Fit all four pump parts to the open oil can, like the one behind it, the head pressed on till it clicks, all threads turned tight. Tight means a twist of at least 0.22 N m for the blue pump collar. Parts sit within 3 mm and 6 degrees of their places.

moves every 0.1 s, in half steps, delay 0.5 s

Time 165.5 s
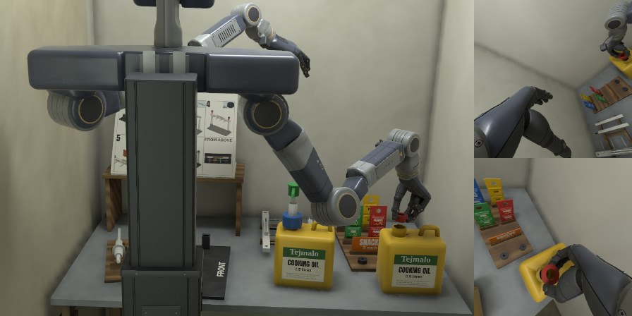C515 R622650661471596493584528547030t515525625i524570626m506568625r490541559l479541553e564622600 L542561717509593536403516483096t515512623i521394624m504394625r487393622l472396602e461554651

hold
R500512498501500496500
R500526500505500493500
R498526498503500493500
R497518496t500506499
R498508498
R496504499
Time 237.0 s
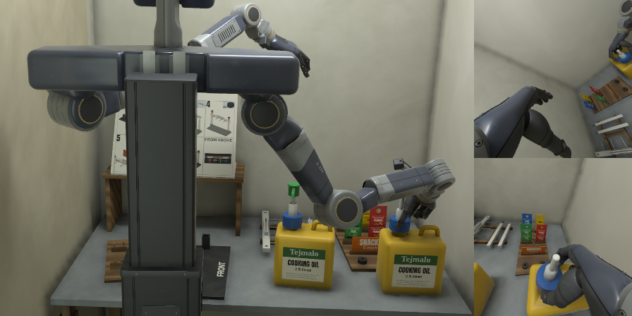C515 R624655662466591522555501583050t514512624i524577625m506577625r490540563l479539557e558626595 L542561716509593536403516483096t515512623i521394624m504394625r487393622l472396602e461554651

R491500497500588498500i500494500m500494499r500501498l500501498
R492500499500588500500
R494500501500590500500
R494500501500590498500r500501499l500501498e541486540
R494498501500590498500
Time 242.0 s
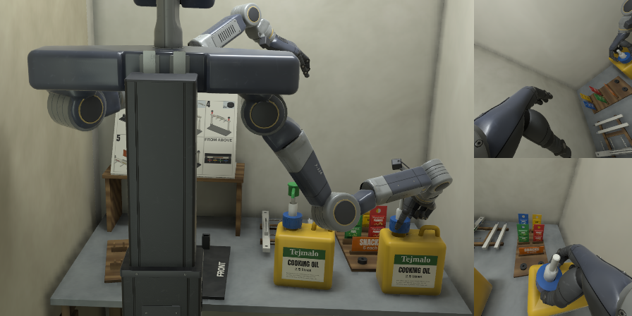C515 R624655662468591525561500579049t514512624i524576625m506576625r490540564l479540558e558626594 L542561717509593536403516483096t515512623i521394624m504394625r487393622l472396602e461554651

R491500497500588498500
R492498499500588500500r500501497l500501498e499500518
R494498501500590500500
R494498501498590498500r500501498l500501498
R494498503498590498500
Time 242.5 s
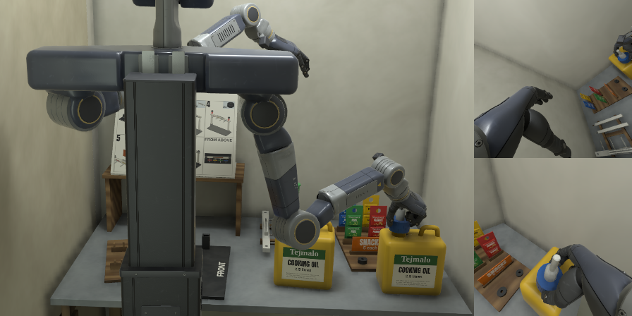C515 R623655662497591541600501507048t513512624i524576625m506575625r490540560l479540555e537635597 L542561717509593536403516483096t515512623i521394624m504394625r487393622l472396602e461554651

R496498503500588500500
R496498503500574500500r500501499l500501499
R498496502498558498500
R500496500498532498500e528478532
R502496500500510500500t505516499r499501499
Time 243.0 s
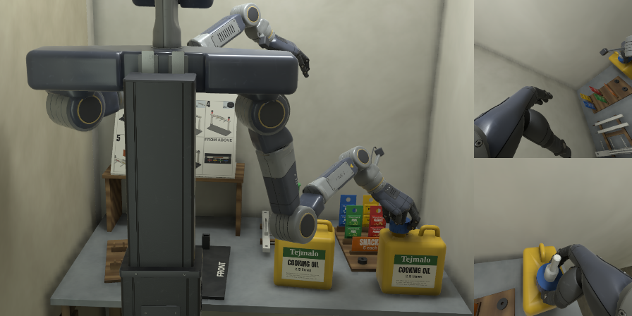C515 R622656661528591529571500430048t514512624i524576625m506575625r490541557l478541552e542633606 L542561717509593536403516483096t515512623i521394624m504394625r487393622l472396602e461554650

R502496498
hold
Rt504512499i500495499m500496499
Rt501504500i500498500m500499500
R502496500t499499500i500501500m500501500
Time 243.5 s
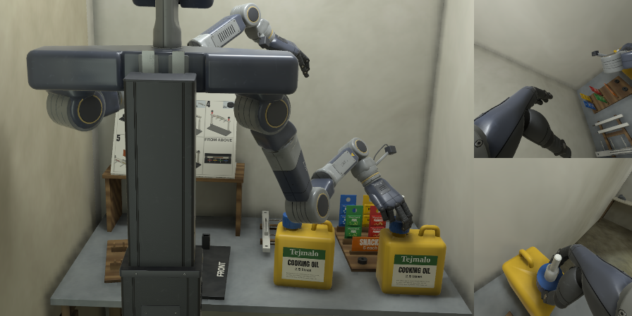C515 R622656662538591514536500407048t513512624i524576625m506576625r490542556l478542551e550628617 L542562717509593536403516483096t515512623i521394624m504394625r487393622l472396602e461554650

R500496502t500498500i500502500m500502500
R500498502500494500500t500497500i500503500m500504500
R500498500500474500500t501496500i500504500m500504500
R497498496500450500500t501498500i500506500m500507500r500499504l501498503
R499498494500424500500t501500500m500507500l500499503
R503498491500406500500t501502500m500503500r500498507l500499504
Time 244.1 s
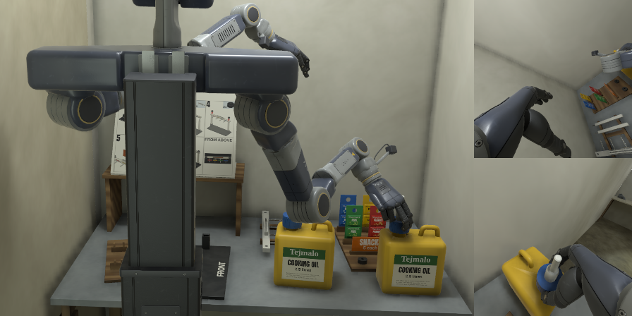C515 R622655662538591515536500407052t513510624i524577625m506577625r490543556l478542551e550628617 L542561717509593536403516483096t515512623i521394624m504394625r487393622l472396602e461554651

R503498491500402500500r500500504
R503498495502404500500r500500504
R506498497502408500500r500500502l500500502e492502463
R508498497502410500500r500499503
R508498499502408500500r500500502
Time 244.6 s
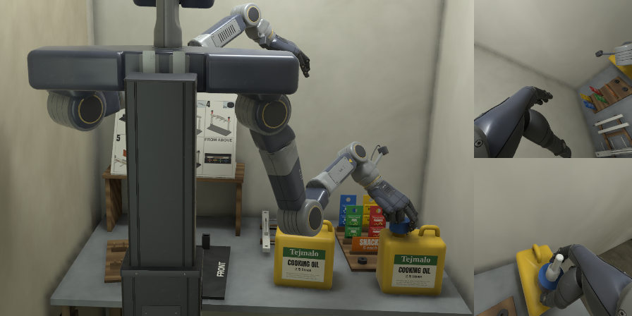C515 R622656662524592532580501439062t514508624i524584625m506586625r490541560l478541555e541634604 L542561717509593536403516483096t515512623i521394624m504394625r487393622l472396602e461554651

R506498501502406500500r500500502l501500501
R506498499500402500500
R504498501500398500500
R503496504502404502500l500499501
R501494504502422502500
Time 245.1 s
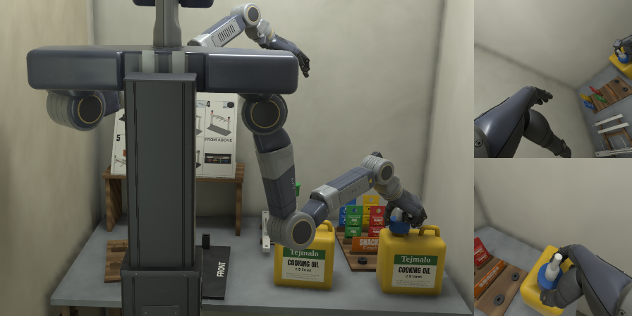C515 R623656662490592539597501524060t514509624i524584625m506585625r490540565l478541557e540635595 L542562717509593536403516483096t515512623i521394624m504394625r487393622l472396602e461554651

R498494502502446500500
R498494498502474500500
Rl501500501
hold
hold
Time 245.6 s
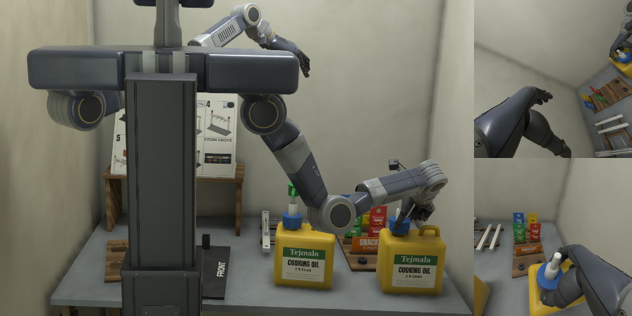C515 R623656662463591518544501590060t515509624i524584625m506585625r490540566l478540559e565621595 L542562717509593536403516483096t515512623i521394624m504394625r487393622l472396602e461554651

R498500498t500505500i500495500m500495500
R498502500
R498500500500502500500t500505500i500495500m500495500
R498498500t500499500i500495500m500495500
R498498500500502500500i500495500m500495500
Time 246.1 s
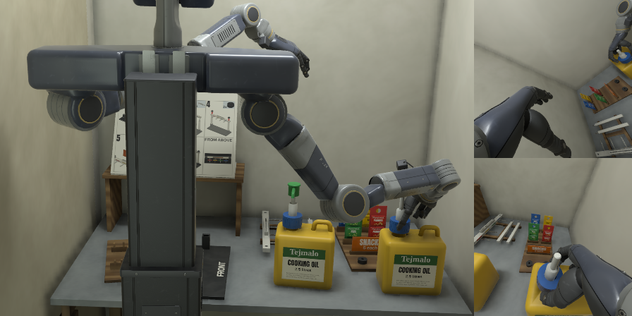C515 R623655662462591514534500594060t515509624i524584625m506585625r490540567l479539560e568619596 L542561717509593536403516483096t515512623i521394624m504394625r487393622l472396602e461554651

R500498500500506500500i500501500m500495500
R500498498500522500500t501504500i500499500m500499500
R497498494500542500500t501511499i500497499m500498499r500500498l500500499
R495498493500564500500t502517498i499493499m500496498r500500497l500500497
R493498495500580500500t502517498i499493499m500494498
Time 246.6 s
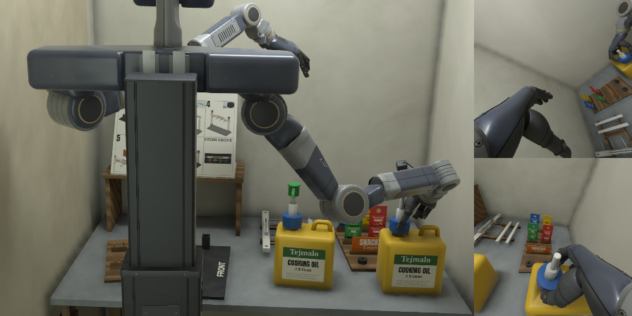C515 R623656663462591514535500594052t514510624i524577626m506577626r490540567l479539560e568619596 L542561717509593536403516483096t515512623i521394624m504394625r487393622l472396602e461554651

R493498495500586498500i499492499m500493498r500500497l501500497
R493498495500588498500r500500497
R493498495500588500500l501501498
R493498497500588500500r500500497l500500498
R491500497500590500500
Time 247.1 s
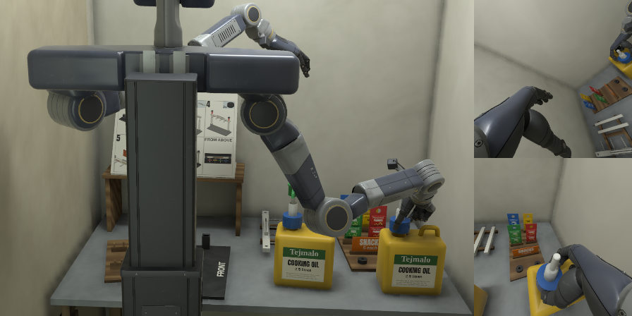C515 R623656662472591530574501568050t514512624i524577625m506576625r490540564l479540557e553629594 L542561716509593536403516483096t515512623i521394624m504394625r487393622l472396602e461554651

R492498499500590498500m500493499r500501497l500500498
R492498501498588498500
R494498501498588500500
R494498503500590500500t503516498r500501498l500501498
R494498503500588498500
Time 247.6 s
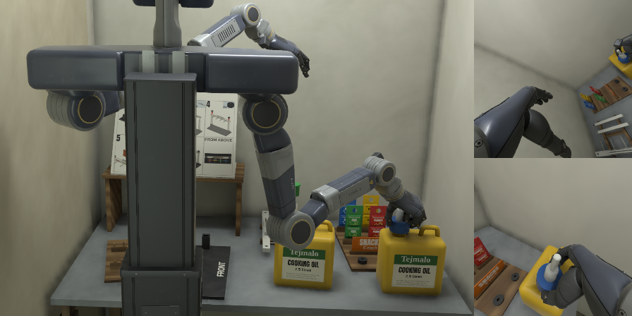C515 R623656661503591541599501490049t514512624i524577625m506576625r490540560l479540554e535636598 L542561717509593536403516483096t515512623i521394624m504394625r487393622l472396602e461554651

R496498503498574498500
R498498502498556500500t505516498r500501499l500501499
R498496500500532500500
R500496500
hold
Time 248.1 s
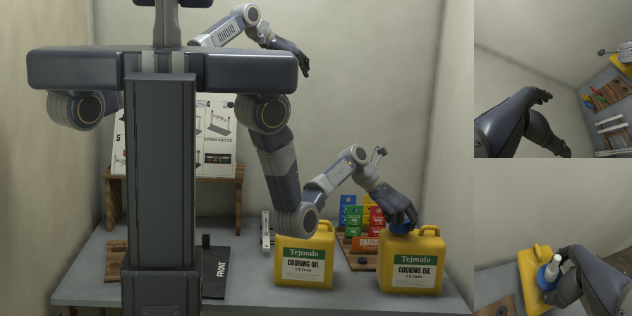C515 R622656661533591525559501419049t513512624i524576625m506576625r490542557l478541551e544632610 L542561717509593536403516483096t515512623i521394624m504394625r487393622l472396602e461554651

hold
Rt503512500i499494500m500495499
Rt501504500i500498500m500498500
R500496502t500499500i500501500m500501500
R501498504498494500500t500498500i500502500m500502500
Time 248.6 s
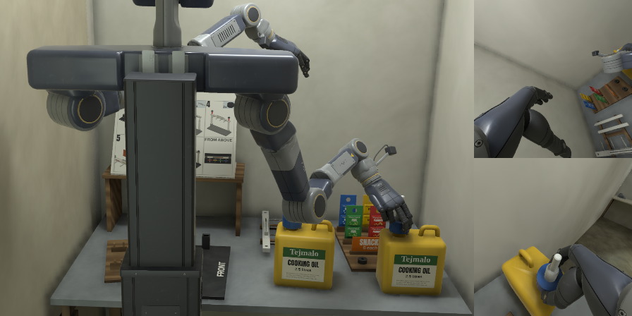C515 R622656661539591515535500407049t514512624i524576625m506576625r490542556l478542551e548628618 L542561717509593536403516483096t515512623i521394624m504394625r487393622l472396602e461554651

R500498502498472500500t501497500i500503500m500503500e496510476
R500498498500448502500t500496500i500504500m500504500
R499498494500424502500t501499500i500505500m500507500r500500503l500498504
R501498492500406500500t501501500i500504500m500505500r500499504l500499503
R503498491502402500500r500500505l501498505
R503498495502406500500r500500504l501499502
R506498497500408500500r499500504l500500502e496502464
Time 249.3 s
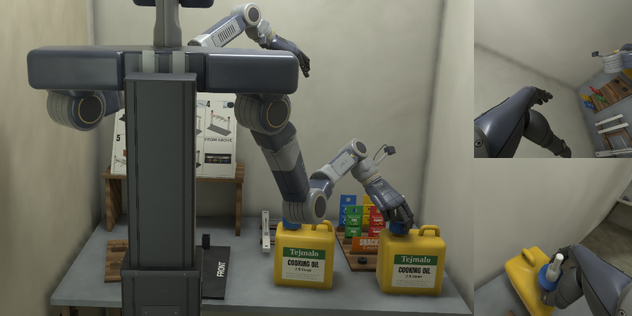C515 R622656662536591520549500413056t514509624i524579626m506579626r490542556l478542551e546631612 L542562717509593536403516483096t515512623i521394624m504394625r487393622l472396602e461554651

R508498499500410500500r499500502l500500502
R508498497502410500500r500500502
R506498499502404500500
R506498501502400500500r500499501l500500502
R504498501502398500500r500499501
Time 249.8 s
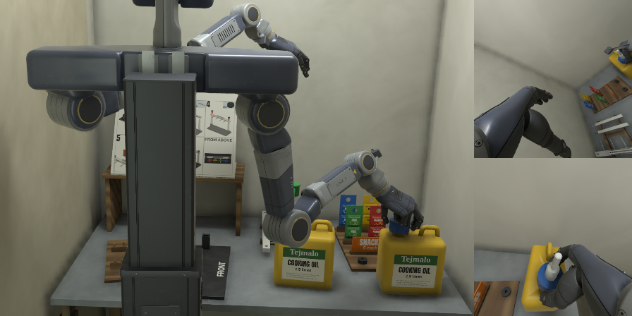C515 R622656662507592540598501480060t515509624i524584626m506585626r490542562l479540555e535636598 L542561716509593536403516483096t515512623i521394624m504394625r487393622l472396602e461554651

R504496501502406500500
R502494502502422502500r500499501l501500501e595436509
R498494502500446502500
R498494500500474500500
hold
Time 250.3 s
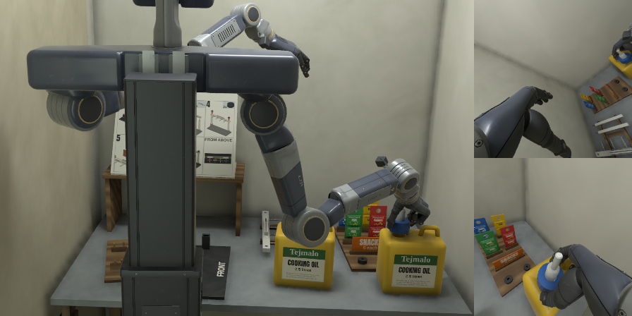C515 R623656662474592530576500565060t515509624i524584626m506585626r490541565l478540558e554629594 L542561717509593536403516483096t515512623i521394624m504394625r487393622l472396602e461554651

hold
R497498496
hold
Rt500504501i500497500m500496500
Rt500506501i500495500m500495500
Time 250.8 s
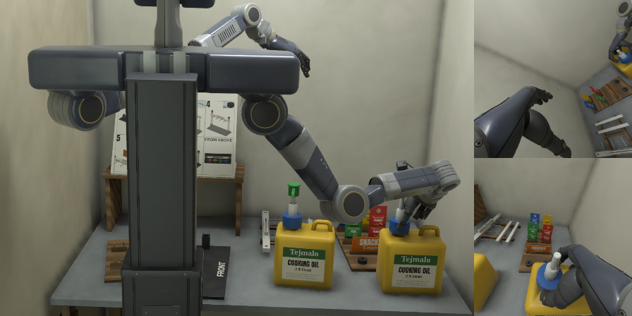C515 R623656662461591514533500594060t515509624i524584626m506585626r490540566l479539559e568619596 L542562717509593536403516483096t515512623i521394624m504394625r487393622l472396602e461554651

R498500500t500505500m500495500
R498500500500502500500t500503500i500495500m500495500
R498498500t500498500i500495500m500494500
R498498500i500499500m500494500
R500498500500504500500t500503499i500499499m500499499
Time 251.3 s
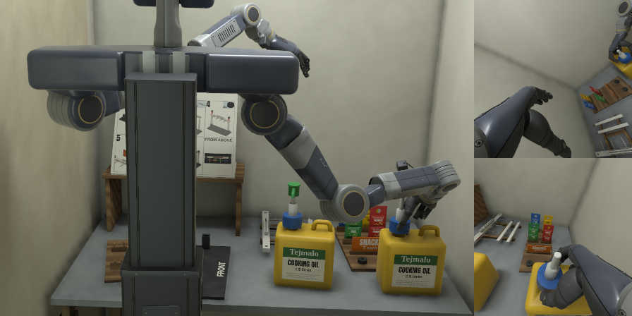C515 R623656662461591514534500594057t515511625i524582626m506583626r490540566l479539559e568619596 L542562717509593536403516483096t515512623i521394624m504394625r487393622l472396602e461554651

R498498498500520500500t501511499i500497500m500498499r500500498l500500499
R497498494500540500500t501518498i499494499m500496498r500500497l500500497
R495498493500562498500i499493499m500494498
R495500495500580498500i499492499m500493498r500500497l501501497
R495500495500588500500t502516498r500500497
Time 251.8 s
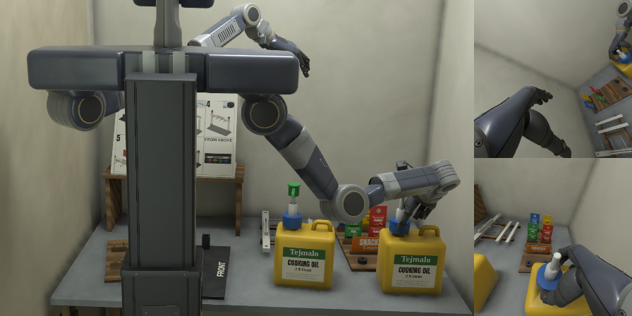C515 R624656663462591514535500594052t515510625i524577626m506576626r490540566l479539559e568619596 L542562717509593536403516483096t515512623i521394624m504394625r487393622l472396602e461554651

R493498495500590500500l501501498
R493500497500590500500r500500497l500500498
R493500497502590498500
R491500497500588498500t504517498m500494499r500501497l500500498e468510513
R492500499500588500500e495502517
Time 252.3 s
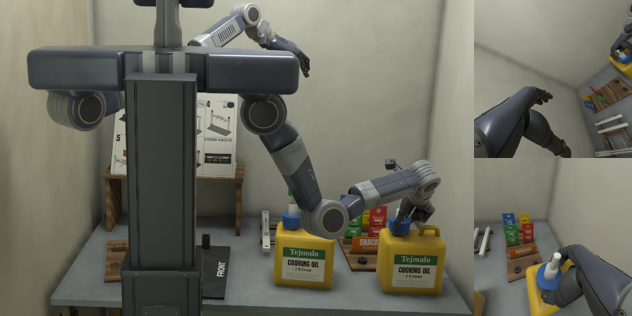C515 R624656662474591531578501563048t514512624i524576625m506575625r490540562l479540556e549631594 L542561716509593536403516483096t515512623i521394624m504394625r487393622l472396602e461554651

R494500501500590500500e517494528
R494500501500590498500r500501499l500501498
R494498503500590498500
R496498503500588498500
R498498502498576498500r499501499
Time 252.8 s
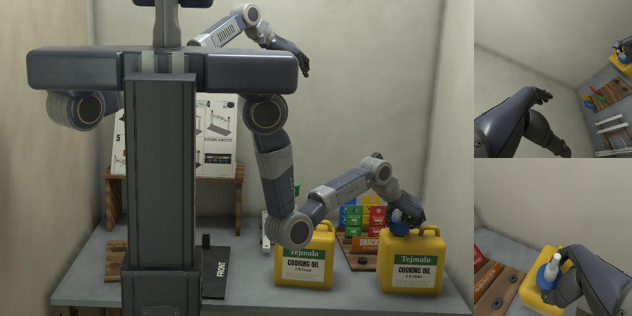C515 R623656661506592540599501484048t514512624i524576625m506575625r490541558l479541553e536636598 L542561717509593536403516483096t515512623i521394624m504394625r487393622l472396602e461554650

R498498502500560500500
R500498500500536500500
hold
hold
R502496500t504513499i500494499m500495499
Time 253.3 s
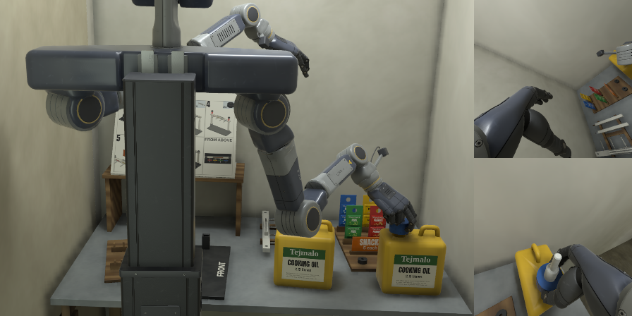C515 R622657661534591523555500417048t513512624i523576625m506575625r490542557l478542551e547630613 L542562717509593536403516483096t515512623i521394624m504394625r487393622l472396602e461554650

Rt501505500i500498500m500498500
R502498502t500499500i500501500m500501500
R500498502500496498500t500498500i500502500m500502500
R500498500500474498500t501497500i500503500m500503500
R502498498500448500500t501496500i500504500m500504500e479524449
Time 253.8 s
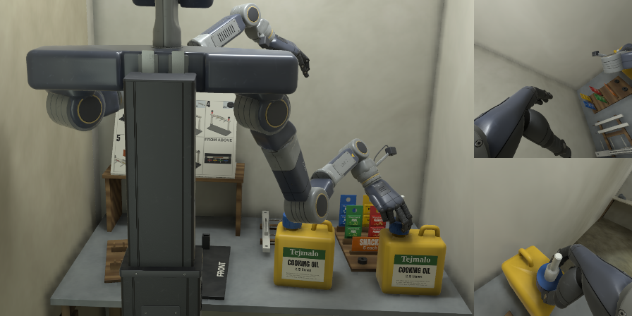C515 R622657662538592515536500407048t513512624i523576625m506575625r490542556l478542551e549628617 L542561717509593536403516483096t515512623i521394624m504394625r487393622l472396602e461554651

R501498494500424502500t501498500i500506500m501507500r500498503l500499501
R503498491500406502500t501500500r500498506l501498505
R503498493502402500500m501503500r500498506l500499504
R503498495502406498500t501501500r500500503l500499503
R506498497502408498500r500500502l501498503e490504463
R506498497502410500500r500500502
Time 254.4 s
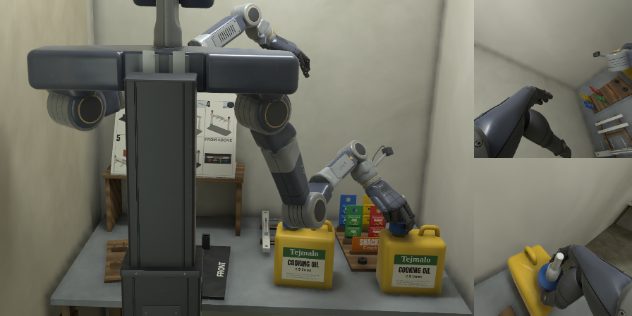C515 R622657662532592524560500420057t513508624i524580626m505580625r490542556l478542551e544633607 L542562717509593536403516483096t515512623i521394624m504394625r487393622l472396602e461554651

R508498497500408500500l501499502
R506498499500404500500r500500502l500500501
R506498499502402500500r500500502l500501501
R504496501502400502500
R504494501502406502500l500501501
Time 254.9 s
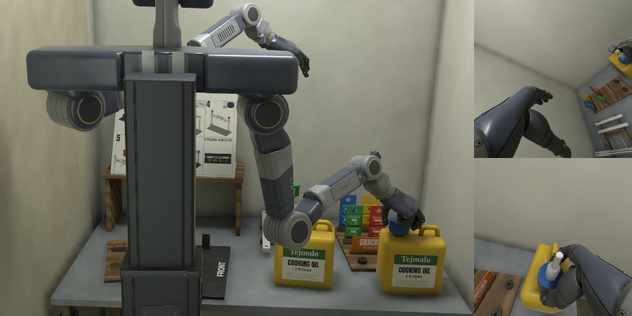C515 R622657662501592540600500497061t515509624i524584626m507585625r490540563l479538557e537636595 L542562717509593536403516483096t515512623i521394624m504394625r487393622l472396602e461554651

R503494504502420500500
R498494502502446500500
R496494501500474500500
R496496499500494500500
hold
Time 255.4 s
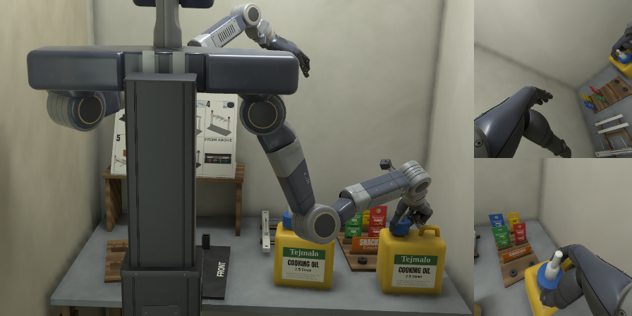C515 R623657662468592525563501578061t515509624i524584626m507585625r490540566l479539558e560625593 L542561717509593536403516483096t515512623i521394624m504394625r487393622l472396602e461554651

hold
R499498496t500506500i500495500m500495500
R500500498
Ri500495500m500495500
R500498500500502500500t500499500i500495500m500495500
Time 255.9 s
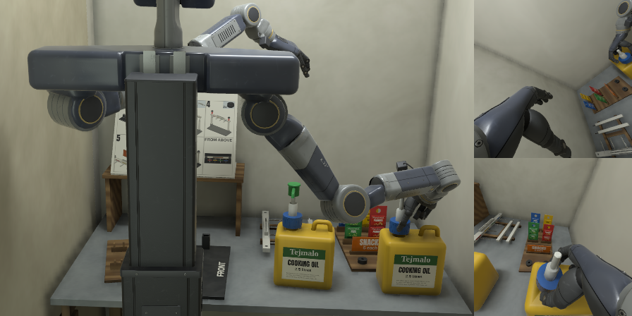C515 R623656662462591514534500594061t515509624i524584626m507585625r490540566l478539559e568619596 L542561717509593536403516483096t515512623i521394624m504394625r487393622l472396602e461554651

Ri500499500m500495500
R498498500500506500500i500501500m500495500
R498498498500522500500t500507500i500498500m500499500
R497498494500542500500t501513499i500494499m499497499r500501498l501500498
R495498493500564500500t502518498i499492499m499495498r500500497
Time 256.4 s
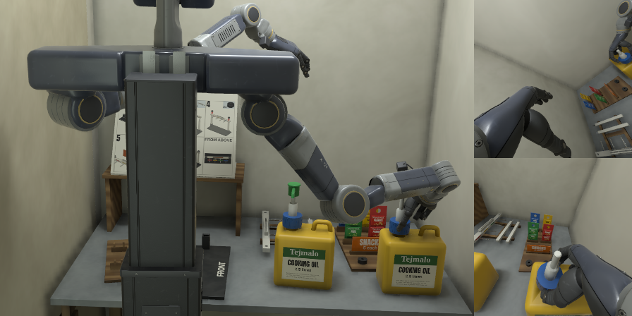C515 R623656662462591514534500594052t515512624i524580626m507579625r490540566l478539559e568619596 L542562717509593536403516483096t515512623i521394624m504394625r487393622l472396602e461554651

R495498495500580500500i499494499l501501497e411556502
R495500495500586498500t502517498i499493499m500493498r500500497
R493500495500588498500r500500497l501500498
R493500495500590500500r500500497l500500498
R493500497500590500500r500500497l500500498
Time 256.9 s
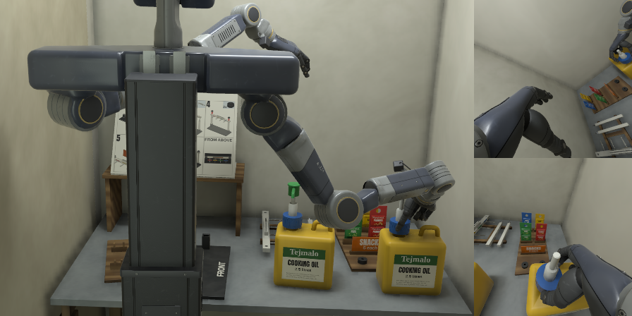C515 R624657662466591522556501583050t514512624i524577625m506577626r490540565l479539558e558626593 L542561717509593536403516483096t515512623i521394624m504394625r487393622l472396602e461554651

R493500497500588500500
R494500499500588498500t503517498r500501497l500501498
R494500501498590498500
R494498501498590500500
R496498503500588498500r500501499l500501499e553476552
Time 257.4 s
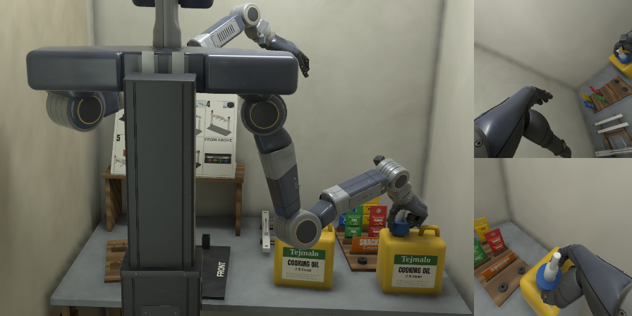C515 R623657661493591540599501515049t514512624i524577625m506576625r490540560l479540554e537636597 L542562717509593536403516483096t515512623i521394624m504394625r487393622l472396602e461554650

R498498502500586498500
R498498502498576498500
R498498500498558500500t505517499m500494499r500501499l500500499
R500498500500532500500
hold
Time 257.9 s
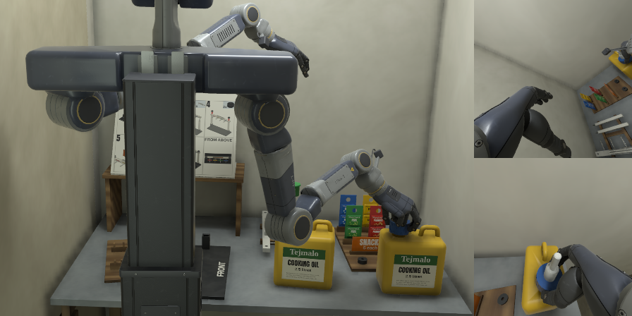C515 R622657661525591532577501436049t514512624i524577625m506576625r490541557l478541552e541634606 L542561717509593536403516483096t515512623i521394624m504394625r487393622l472396602e461554650

R502496498498502500500
hold
hold
Rt503513499i500495500m500496499
R502498500t501504500i500498500m500498500
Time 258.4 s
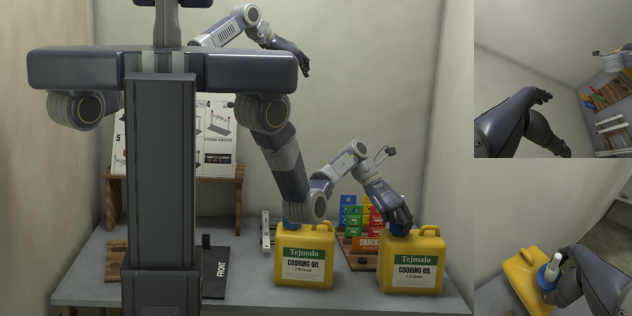C515 R622657662538591515536501407049t513512624i523577625m506576625r490542556l478542551e548628617 L542562717509593536403516483096t515512623i521394624m504394625r487393622l472396602e461554651

Rt500499500i500501500m500501500
R500498502500494500500t500498500i500502500m500502500
R500498500500472500500t501497500i500503500m500503500
R499498496500448500500t501496500i500504500m500504500
R501498494500424500500t501499500i500505500m500506500r500500503l501499504
R501498492500408500500r500499504l500499503
R501498494500404500500r500500505l501498505e454522439
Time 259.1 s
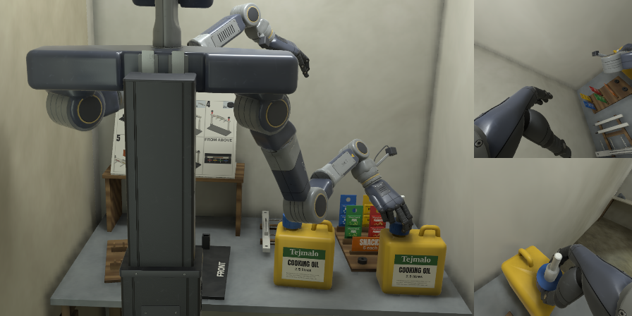C515 R622657662538591515536500407052t513510624i523578625m506577626r490542556l478542551e548628617 L542561717509593536403516483096t515512623i521394624m504394625r487393622l472396602e461554651

R503498495500408500500r500500504l500499503
R506498497500410500500r500500504e493504467
R506500499502410500500t500501500r500500502l500500502
R508498499502410500500r500500502
R508496499502406500500
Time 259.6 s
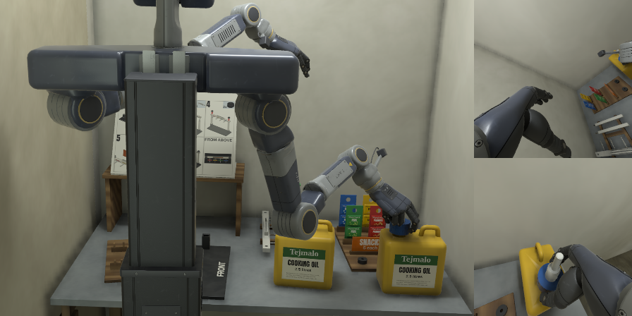C515 R622657662521592534585501447061t514508624i523584625m506584626r490542559l478541554e537635601 L542561717509593536403516483096t515512623i521394624m504394625r487393622l472396602e461554651

R506498499502402500500r500499501l500500502e588466482
R504498501502398500500r500499501
R502496502500404500500l501500501
R501494504502420502500r500499501l501500501
R498494502502442502500
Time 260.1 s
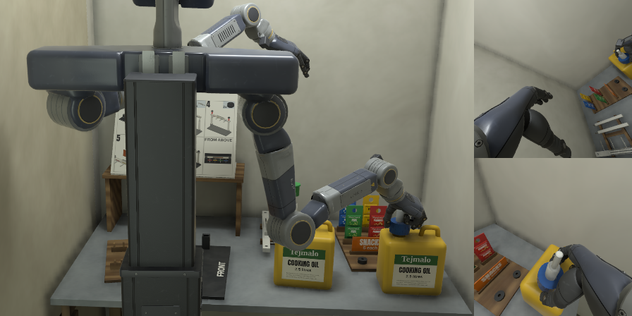C515 R623657662487592538595501530060t515509624i523584625m506585625r490542564l478539557e543634595 L542561717509593536403516483096t515512623i521394624m504394625r487393622l472396602e461554651

R498494500500472500500
hold
hold
R497498496
Rt500505500i500495500m500495500
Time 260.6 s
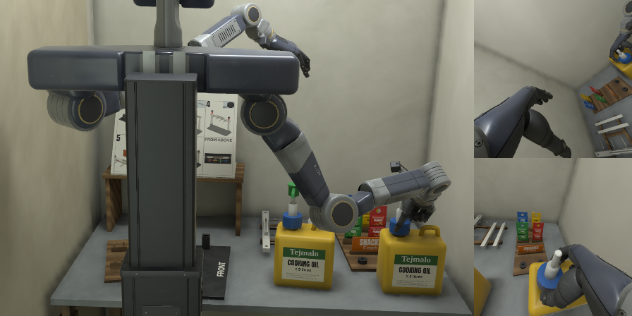C515 R624657662462591517541500591060t515509624i523584625m506585625r490540566l479539559e567620596 L542562717509593536403516483096t515512623i521394624m504394625r487393622l472396602e461554651

R498500498
R498500500t500505500i500495500m500495500
Rt500504500i501500500m500495500
R498498500t500499500i500501500m500495500
R498498500500502500500t500502500i500498500m500499500
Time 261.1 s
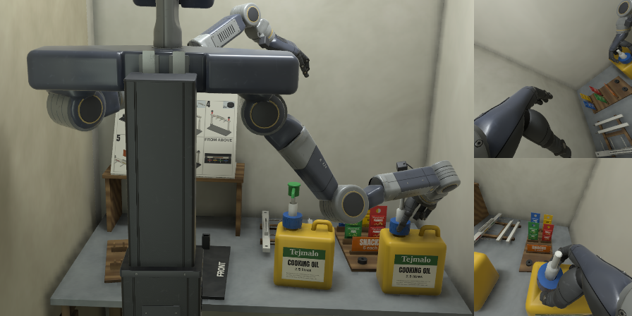C515 R623656662462591514534500594060t515509624i523584625m506584625r490540566l479539560e568619596 L542561717509593536403516483096t515512623i521394624m504394625r487393622l472396602e461554651

R498498500500510500500t501514498i499492499m500494498r500500498l500500498
R497498496502526500500t502526495i499487498m500490497r500500497
R497498494502546500500t503531493i499487497m500488496l501500497
R497498494500566500500i499488498r500500497
R495498495500578498500t503531493i499485497m500486496r500500497l501500498
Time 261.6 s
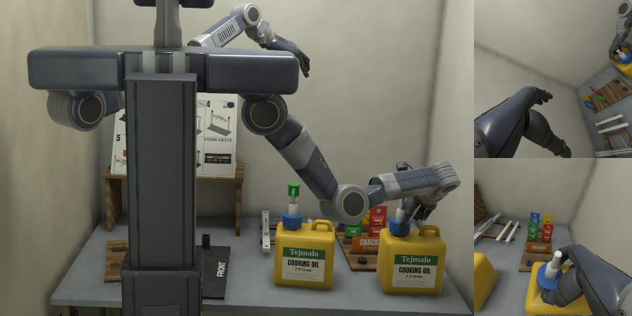C515 R624657663462591514535500594052t515512625i524580626m506578626r490540566l479539560e568619597 L542561717509593536403516483096t515512623i521394624m504394625r487393622l472396602e461554651

R495498495500584498500l500500498
R495498495500584500500r500500497l500500498e423532502
R495500497502584500500
R493504497502584498500i498486498r500501497l500501498
R493506497500584498500
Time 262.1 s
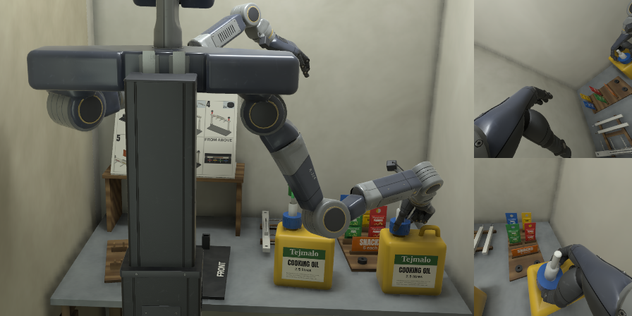C515 R623657662473591530574500567047t514514624i524577625m506577625r491540562l479539556e552630594 L542561717509593536403516483096t515512623i521394624m504394625r487393622l472396602e461554651

R494508499498584500500
R494508499498584500500r499501499l500501498
R496506499500578500500
R498506500500566498500e535490529
R498506498498548498500t503531493m499487497r500501499l500501499
